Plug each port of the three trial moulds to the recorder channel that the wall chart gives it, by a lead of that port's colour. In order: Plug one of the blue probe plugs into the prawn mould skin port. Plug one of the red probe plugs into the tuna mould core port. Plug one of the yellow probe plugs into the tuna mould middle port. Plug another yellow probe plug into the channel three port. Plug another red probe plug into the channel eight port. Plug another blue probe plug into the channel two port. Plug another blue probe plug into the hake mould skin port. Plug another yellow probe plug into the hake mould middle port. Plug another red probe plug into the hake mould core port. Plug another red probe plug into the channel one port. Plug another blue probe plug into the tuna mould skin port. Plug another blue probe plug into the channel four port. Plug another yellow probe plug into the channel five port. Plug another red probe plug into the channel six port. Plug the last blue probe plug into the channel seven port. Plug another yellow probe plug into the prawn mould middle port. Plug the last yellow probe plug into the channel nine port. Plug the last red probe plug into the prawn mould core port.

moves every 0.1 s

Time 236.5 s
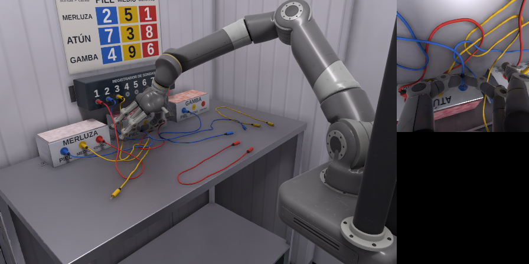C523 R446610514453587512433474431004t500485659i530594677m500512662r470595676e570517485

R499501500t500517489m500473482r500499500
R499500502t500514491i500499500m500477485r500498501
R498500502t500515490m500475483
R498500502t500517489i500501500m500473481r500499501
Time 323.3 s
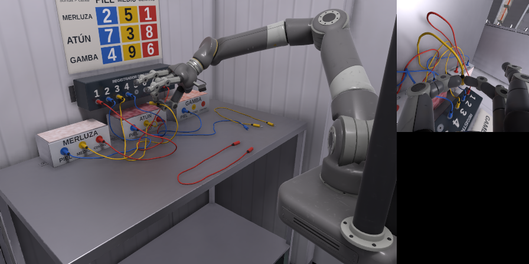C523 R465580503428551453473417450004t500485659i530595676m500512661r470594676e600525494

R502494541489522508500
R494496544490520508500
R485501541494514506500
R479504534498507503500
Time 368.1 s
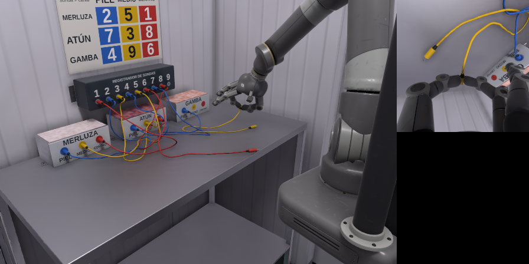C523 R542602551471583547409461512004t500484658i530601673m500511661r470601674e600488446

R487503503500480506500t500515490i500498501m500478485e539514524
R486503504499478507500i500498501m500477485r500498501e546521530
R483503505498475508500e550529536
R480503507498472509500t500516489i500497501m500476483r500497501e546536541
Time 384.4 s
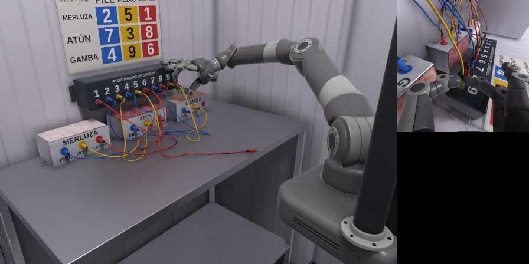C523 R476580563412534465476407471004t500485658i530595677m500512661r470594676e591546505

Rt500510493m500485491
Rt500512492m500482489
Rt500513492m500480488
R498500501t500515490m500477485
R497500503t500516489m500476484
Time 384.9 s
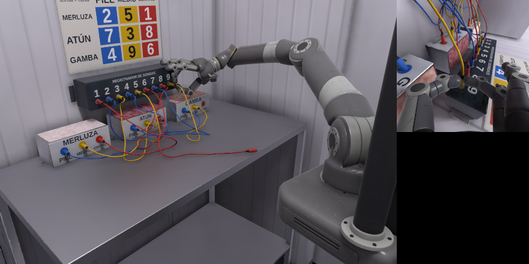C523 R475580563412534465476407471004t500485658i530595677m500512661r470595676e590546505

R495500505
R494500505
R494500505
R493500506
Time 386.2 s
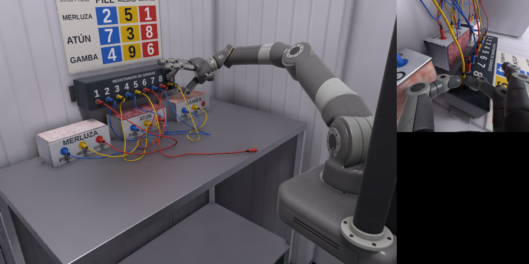C523 R473580566412534465476407471004t500485658i530595677m500512661r470595676e585549506

Rt500498500m500502500
Rt500496500m500504500
R502499499t500495500m500505500
R513494496i500515492m500506500r500514492
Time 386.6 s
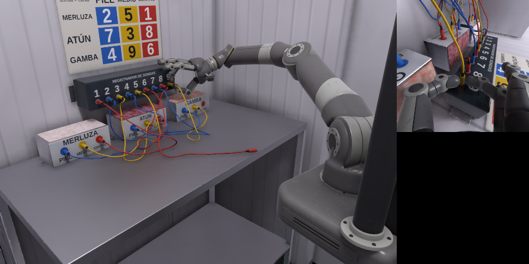C523 R473580566412534465476407471012t500481658i530595677m500516661r470595676e586549506

R525489490i500517491m500504499r500517491
R535487481502501497500i500517490m500502499r500520488
R539489473504502494500i500513491r500516489
R536493468506504490500i500510492r500512490e540449467
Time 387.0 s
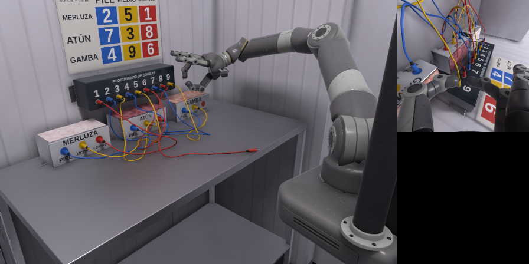C523 R489575557413540470469410468016t500479658i530616665m500519660r470618663e602535500

R530501467508505485500i500510492r500508493e527447461
R525506466509505481500i500507494r500505496e512445455
R522508467509506480500i500505496
R522508468508506480500r500501499
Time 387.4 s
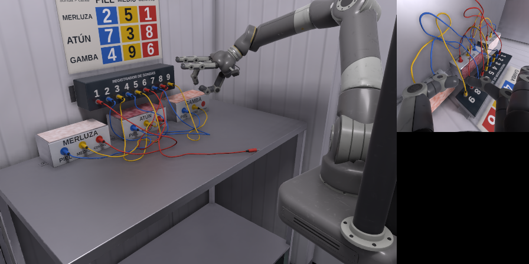C523 R500579543425565486444427461017t500479658i530624658m500519660r470625657e611511481

R522508468507506479500
R522509467507506478500i500501499
R522509465506506477500
R524510463505507475500r500503497
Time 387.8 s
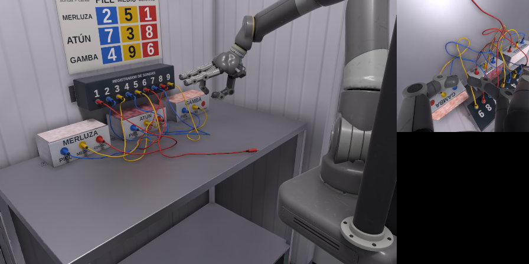C523 R512584529449586501421453461017t500479658i530625657m500519660r470620661e603493456

R525511461504508473500r500503497
R525511460503513475500
R526511461501518478500r500503497
R524510465499523484500r500503497
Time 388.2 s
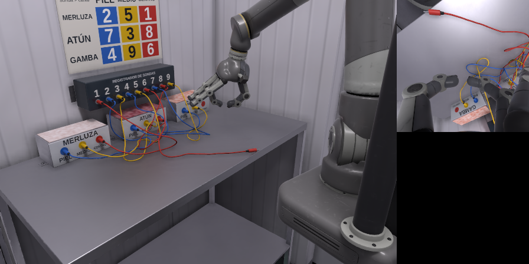C523 R525589513482598512403484481017t500479658i530625657m500519660r470618662e591484432

R520508471499527490500r500503497
R517507475499529494500r500507494
R515507478499529497500
R514507480501529498500r500508493
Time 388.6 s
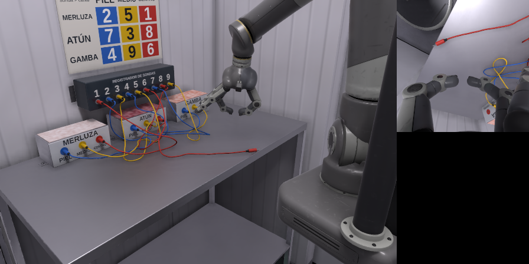C523 R533592503495598517403491525017t500479658i530625657m500519660r470623658e588483418

R513506480504529498500r500503497
R512506480506528497500e489502470
R512506480508528495500
R511507482509527492500
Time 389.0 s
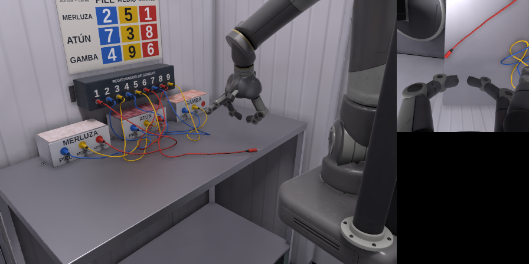C523 R538595495507596525419491558017t500479658i530625657m500519660r470624657e584484405

R510508482509526490500
R508509487507521491500
R505510492504513494500
R504511495502508496500
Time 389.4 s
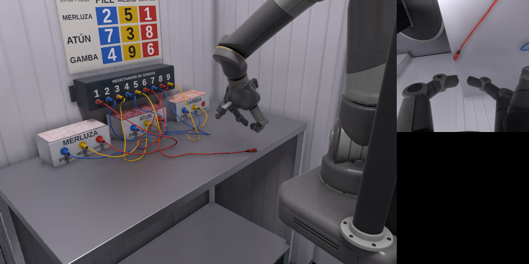C523 R543599489528591530441491580017t500479658i530625657m500519660r470625657e581484407

R504511494502507496500
R502511495502507496500e524498553
R500515497502505498500e530502566
R499521499
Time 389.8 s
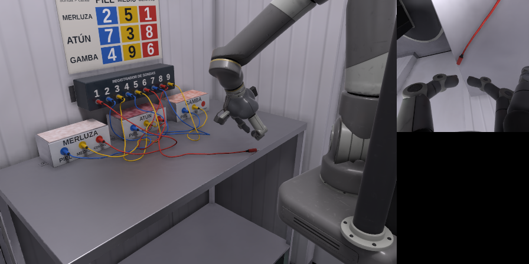C523 R544605488534589530448491585017t500479658i530625657m500519660r470625657e589484427

R499516499
R500508499
hold
R501500501
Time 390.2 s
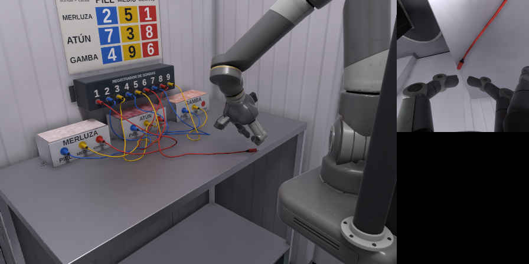C523 R544609488534589531448491585017t500479658i530625657m500519660r470625657e591485436

hold
hold
R500511500500502500500
R499521500500504500500
R499524500
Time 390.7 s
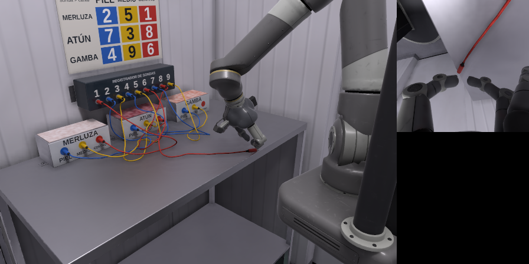C523 R544613488535589529451491586017t500479658i530625657m500519660r470625657e590488444

R500519499500501500500
R500513499
R500508500
R500504500500500500500
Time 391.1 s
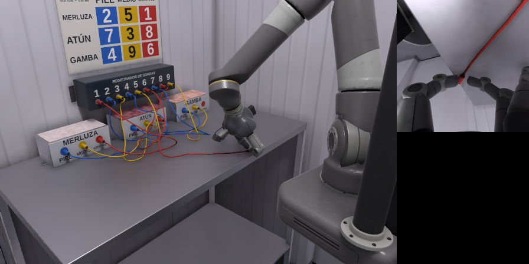C523 R543620488536589529451491587017t500479658i530625657m500519660r470625657e589491452

hold
hold
Rt500504501m500495500
hold
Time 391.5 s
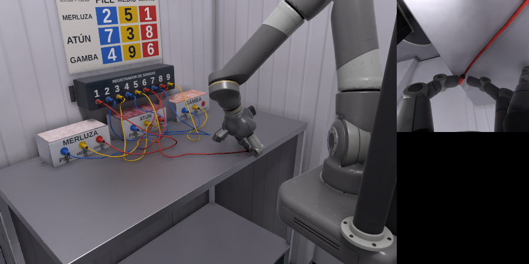C523 R543620488536589529451491587013t500481658i530625657m500517660r470625657e589491452

Rt500504500m500495500
Rt500504500m500495500
Rt500499500m500499500
Rt500501498i500498502m500496497r500498502
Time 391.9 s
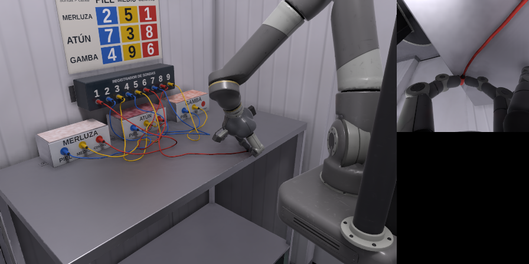C523 R543620488536589529451491587007t500483658i530625657m500513660r470625657e589491452

Ri500497503r500495504
Rt500503499m500495498r500494505
Ri500497503r500494505
Rt500504499i500496503m500495499r500493505
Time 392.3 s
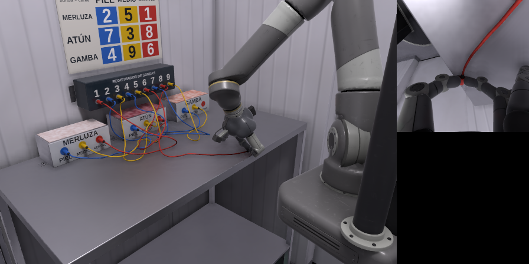C523 R543620488536589529451491587005t500484657i530621660m500512659r470618662e589491452

Ri500495504m500494497r500492506
R501499500t500505498i500495504m500493497r500492506
R501499500i500496503m500492496r500493505
R501499500t500506497m500491496r500495503
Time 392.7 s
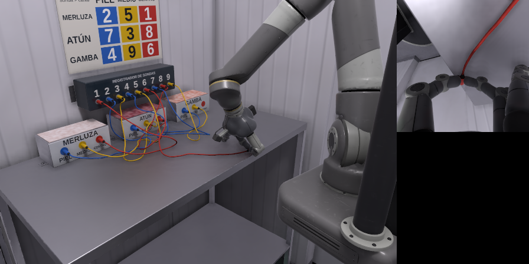C523 R543619488535589530452490587005t500484658i530616665m500512660r470609669e589490451

R500495500500499500500t500507497m500490495
R499488500500497500500t500507496m500489494e504495487
R498482501500495500500t500508496m500488494
R498478503501493501500i500502499m500487493r500497502
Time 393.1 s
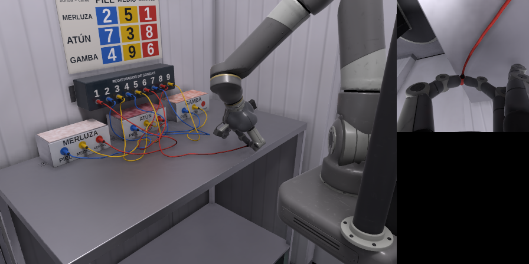C523 R543614488533589532447490584005t500484658i530611668m500512660r470607670e591488445

R499477502502493501500i500501500m500488494r500494504
R500481501501493501500t500509494i500499500m500486492r500492504
R499488504501494501500t500510494m500485491
R500492505501494501500t500511494m500484491e472499443
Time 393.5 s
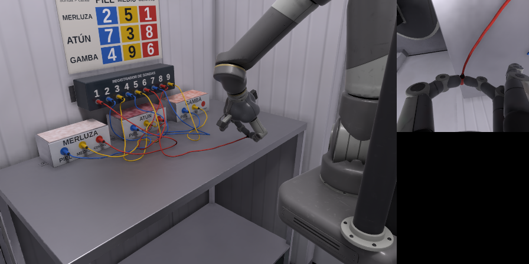C523 R542607490528589537438487578004t500484658i530606672m500512660r470599674e587483421

R500492505501494501500t500511493m500483490e474503446
R499490505502494502500t500512493i500506496r500502499e484504459
R499490506502494502500i500507495m500482489e492504471
R500490506501494502500t500512492m500481488e497503478
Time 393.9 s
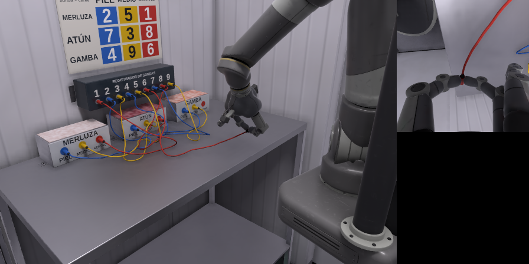C523 R542602492522588541432484571004t500484658i530606671m500512661r470600673e579485402

R500491505501494502500t500511493i500504497m500483490r500498501e501502483
R500489508502491502500i500503498r500496502
R501485516503484504500t500509495i500502499m500487493r500494503
R501482521504479506500t500510494m500485491r500496502
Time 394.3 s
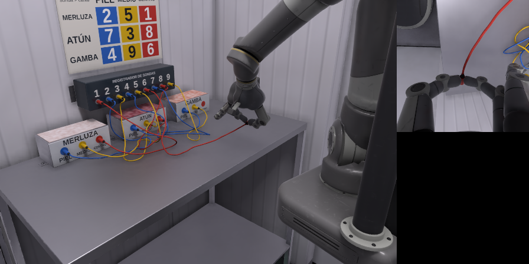C523 R541598496512588546422479560004t500484658i530606672m500512661r470597675e582486395

R502484522504478506500t500511493m500483490
R502486522503479506500t500513492m500480488e517499498
R502488522502481506500t500515490m500477485e517498505
R502488520502482506500t500516490m500476484
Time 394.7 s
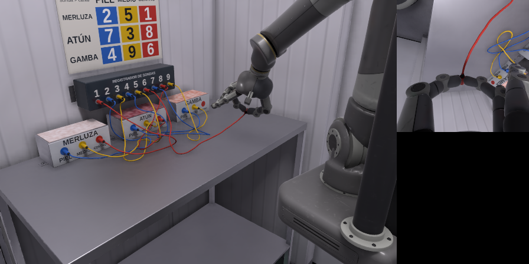C523 R541591506488586550410470532004t500484659i530608671m500512661r470595676e590485394

R502489519502482505500t500517489m500475483
R502489519501483505500
R502490519501484505500
R502491518500484505500
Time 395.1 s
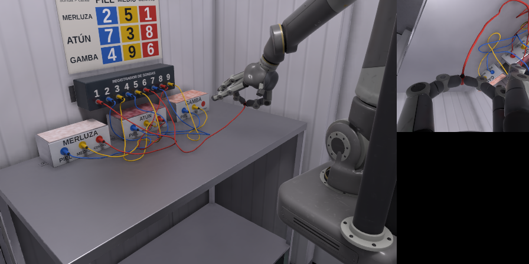C523 R541586515467583544408461504004t500485659i530608671m500512661r470595676e598484402

R502490518500484505500
R501491520500483505500
R500493523499483505500
R499494525499482506500
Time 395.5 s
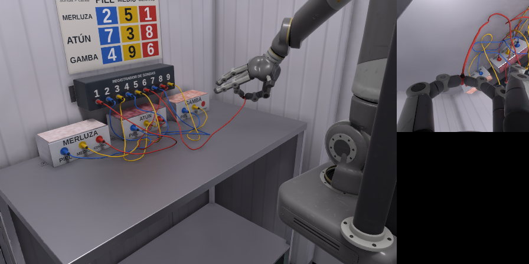C523 R541582523453581535412456485004t500485659i530608671m500512661r470595676e598483413

R496499530499482506500
R494506536499482506500
R492512540498482505500
R491517541498484505500e482518568
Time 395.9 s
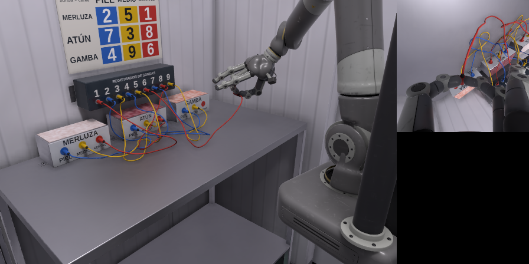C523 R537585539439578515424447461004t500485659i530608671m500512661r470595676e586486437

R490522541498486505500e494524568
R489524542498486504500e504529567
R488524542498487504500e512534565
R488523542498488504500e511538560
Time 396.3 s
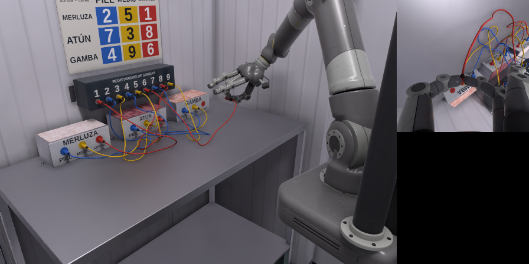C523 R531595557433574498437441449004t500485659i530608671m500512661r470595676e586499467

R487523541499489503500
R484524539499491503500
R481525534499495502500
R481524529500498501500
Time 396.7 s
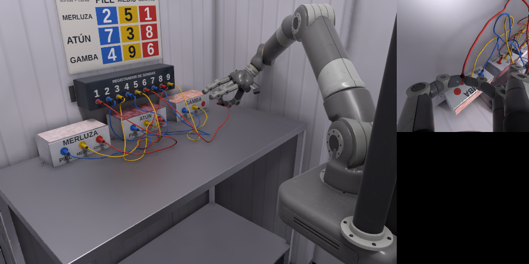C523 R523606573432572487446438443004t500485659i530608671m500512661r470595676e585518489

R483516521
R487509514
R492503508
R495501504t500516489m500476484r500499500
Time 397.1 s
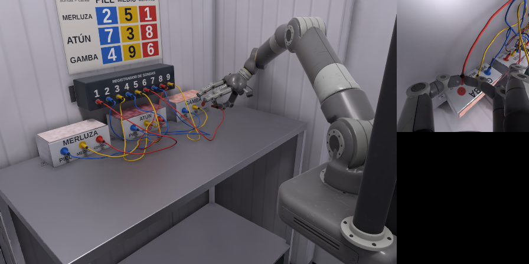C523 R518609579431572487446438443004t500485659i530608671m500512661r470595676e582527495

R497501502t500513491i500499501m500481488r500497501
Rt500509494i500498501m500486492r500496502
Ri500499501m500487493r500498501
R500499500i500501499r500501500
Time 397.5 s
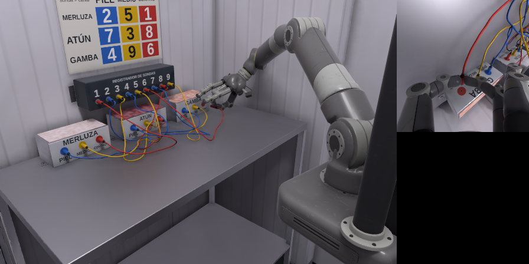C523 R518610579431572488446438443004t500485659i530604673m500512661r470592677e581528495

hold
hold
R495500504501499499500i500498501r500501499
R491499509502499498500
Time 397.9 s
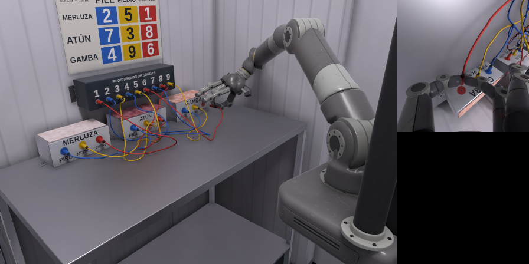C523 R516610580432572488446439442004t500485659i530605672m500512661r470593677e581528496

R489499510502499497500i500496502
R490499509502499497500
R492499507502499499500i500497501r500501500
R495499506i500497501
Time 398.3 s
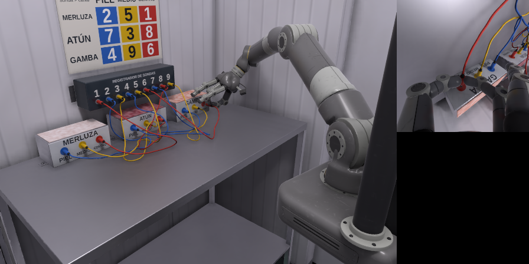C523 R512609584434575489445442440004t500485659i530601674m500512661r470594676e577532498

R497500504i500496502
R496500503i500495502
R496500503
R497499503
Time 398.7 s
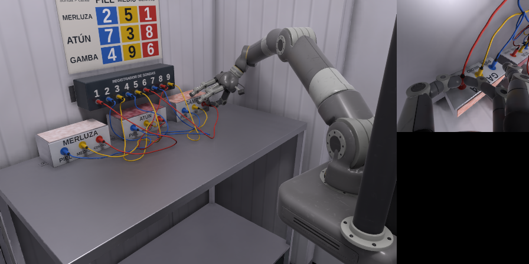C523 R511609585434574489445442439004t500485659i530596676m500512661r470595676e577535499

R498499502i500499501m500485491
Rt500511493m500483490
Rt500512492i500499500m500481488
Rt500514491m500478486
Rt500516489m500475483
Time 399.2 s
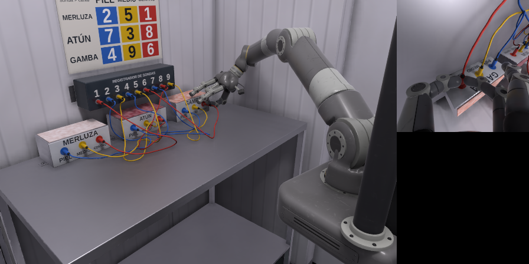C523 R511609586434574489445442440004t500485658i530594676m500512661r470595676e577535499

R496500502t500517489m500474482
R494500504
R493500505
R493500505
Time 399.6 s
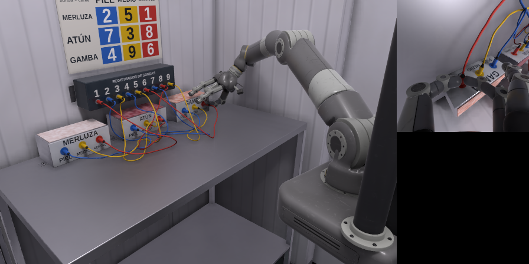C523 R510609587434575489445442440004t500485658i530594676m500512661r470595676e576537500

R493500505
R492500505
R493500505
R493499505
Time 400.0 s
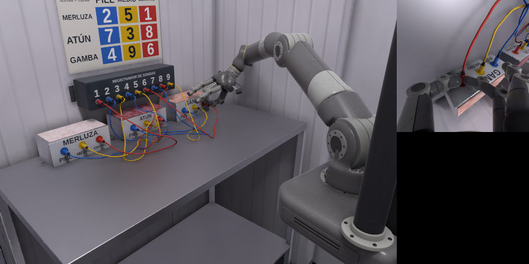C523 R509609588434575489445442440004t500485658i530594676m500512661r470595676e575539501

hold
hold
hold
hold
R499500500t500509495m500486492
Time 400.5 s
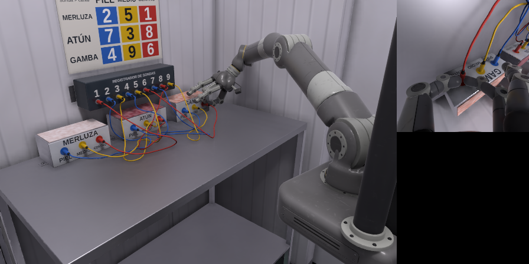C523 R508609588434575489445443440004t500485659i530594676m500512661r470595676e575540501

R501500499t500499500m500499500
R501500498t500498500m500501500
R502500497t500497500m500503500
R504501495499500501500t500496500m500505500
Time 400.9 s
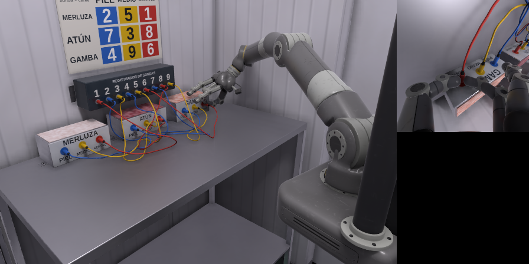C523 R508609588434574489445442439005t500484659i530594676m500512661r470595676e575539501

R506502492498501502500i500509496m500506500r500509496
R507504490497502502500i500516491m500504499r500519490
R506503490498501502500t500499499i500517491m500501499r500519489
R503501494t500500499i500516490r500515490
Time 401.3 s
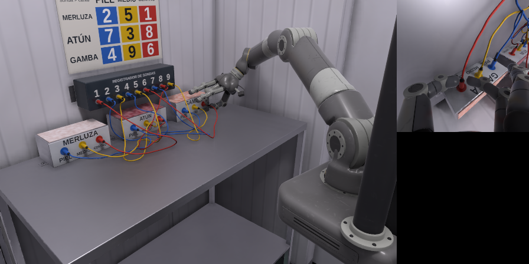C523 R511610584431572488446439442014t500480658i530608669m500518661r470610668e578535499

R501501498499500500500i500513491r500511491
Ri500511491r500510492
Rr500507494
Rt500504500i500505496m500495499r500504496
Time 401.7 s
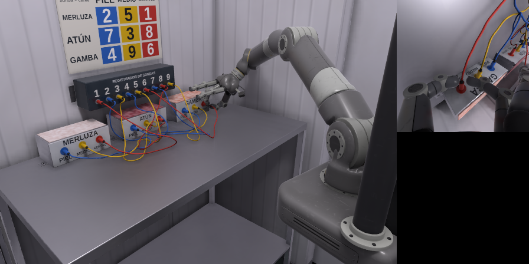C523 R511611583431572488446438443014t500481658i530622659m500517660r470624658e578534499

Rt500505500r500501499
Rm500495500
Rt500504500m500495500
Rt500499500m500495500
